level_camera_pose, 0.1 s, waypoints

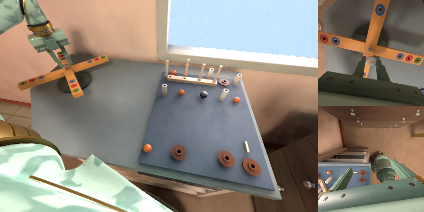R 455 175 -11, 0 100 0, 5 0 -100, 110. L -410 315 486, 1 100 0, 81 -1 59, 29. Base. Head 30 52. Camera 433, 0 79 62, 100 0 0
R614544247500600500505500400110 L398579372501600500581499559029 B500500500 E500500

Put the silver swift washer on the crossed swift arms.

L396580373501600500580500560018 B501501500 E497500
